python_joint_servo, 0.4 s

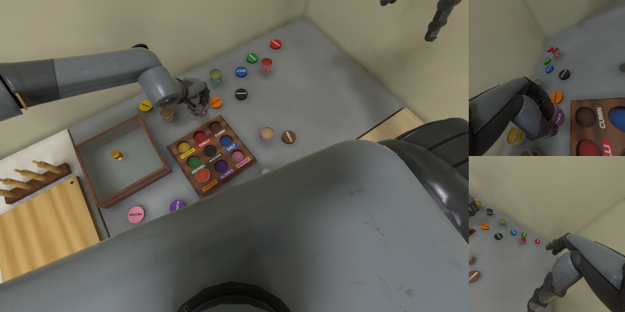R joints -21 53 61 133 80 -102 6, 339 -503 403, 0 0 -100, 100 0 0, 96, tips 17 -13 122, 29 106 123, 6 107 125, -13 40 67. L joints 79 37 -94 90 -122 35 -136, 516 -72 107, 1 0 -100, -72 69 -1, 40, tips 16 -18 124, 26 -75 124, 6 -73 124, -13 -40 59. Torso joints 801. Base. Head -23 69. Camera 102 -22 669, 33 -14 -93, -39 -92 0
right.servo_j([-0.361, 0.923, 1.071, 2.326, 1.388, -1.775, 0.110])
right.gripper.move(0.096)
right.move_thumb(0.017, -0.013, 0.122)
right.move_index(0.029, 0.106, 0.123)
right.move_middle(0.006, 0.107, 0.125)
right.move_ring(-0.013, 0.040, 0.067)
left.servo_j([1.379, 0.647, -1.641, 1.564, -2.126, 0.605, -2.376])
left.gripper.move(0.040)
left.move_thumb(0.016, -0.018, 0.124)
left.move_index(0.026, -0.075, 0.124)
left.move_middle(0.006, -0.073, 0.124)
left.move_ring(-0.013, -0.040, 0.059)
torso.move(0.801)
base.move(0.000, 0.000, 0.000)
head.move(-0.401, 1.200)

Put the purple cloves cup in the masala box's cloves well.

left.servo_j([1.358, 0.735, -1.629, 1.918, -2.347, 0.737, -2.175])
left.gripper.move(0.025)
left.move_thumb(0.017, -0.028, 0.122)
left.move_index(0.026, -0.069, 0.124)
left.move_middle(0.006, -0.069, 0.123)
left.move_ring(-0.013, -0.041, 0.057)
